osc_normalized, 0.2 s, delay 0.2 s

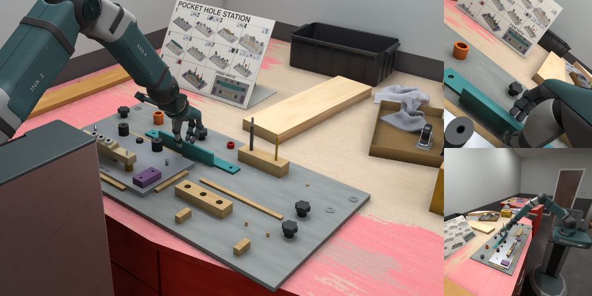R 180 -635 58, 12 0 -99, 0 -100 0, 25, tips 15 27 124, 24 67 125, 7 67 125. Base. Camera -711 292 779, 55 -67 -50, -77 -64 1

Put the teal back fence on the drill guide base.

[0.000, 0.000, 0.000, 0.000, 0.000, 0.000, 0.49, 0.000, 0.020, 0.000, 0.000, -0.013, 0.000, 0.000, -0.013, 0.000, 0.000, 0.000, 0.000]
